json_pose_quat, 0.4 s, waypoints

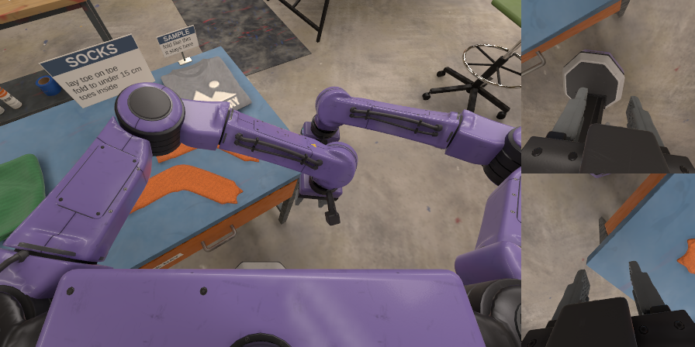R 491 -155 930, 1 7 -100, 8 99 7, 55. L 336 -136 934, 1 5 -100, -8 -100 -5, 55. Base. Head 0 63. Camera 114 0 1536, 45 0 -89, 0 -100 0
{"right": {"position": [0.491, -0.155, 0.930], "rotation": [0.002, 0.040, 0.999, 0.035], "gripper": 0.055}, "left": {"position": [0.336, -0.136, 0.934], "rotation": [0.027, -0.999, 0.039, -0.002], "gripper": 0.055}, "base": [0.000, 0.000, 0.000], "head": [0.000, 1.100]}

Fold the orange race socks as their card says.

{"right": {"rotation": [0.004, 0.044, 0.998, 0.034]}, "left": {"position": [0.335, -0.137, 0.933], "rotation": [0.027, -0.999, 0.044, -0.002]}, "base": [0.019, 0.002, 0.225]}
